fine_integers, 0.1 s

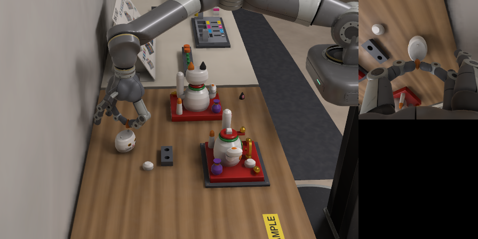R 759 116 81, 2 0 -100, 84 -54 2, 8, tips 0 -18 158, 30 96 176, 0 13 160, -30 96 176. Base. Camera 647 1365 904, -3 -84 -54, -100 4 0
75949,11647,8131,27458,14996,231,800,0,-1830,15792,3034,9563,17577,0,1300,16019,-3034,9626,17580,0,0,0

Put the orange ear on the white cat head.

75880,11704,7978,27414,14989,255,0,0,-1127,15390,3034,9519,17592,0,125,15395,-3034,9435,17583,-1,0,1
